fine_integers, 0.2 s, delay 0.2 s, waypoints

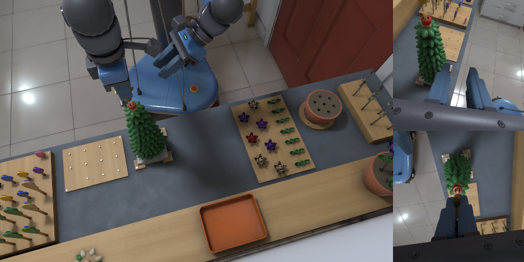R 669 85 348, 0 0 -100, 93 38 0, 8. L 549 141 285, 40 -69 -60, -87 -50 0, 28. Base. Camera 1006 300 883, -43 -7 -90, -12 99 -2
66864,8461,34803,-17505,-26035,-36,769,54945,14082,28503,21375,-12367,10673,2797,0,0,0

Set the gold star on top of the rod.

66616,8714,32565,-17502,-26038,-28,0,54954,14076,28469,21375,-12368,10672,2797,64,28,1
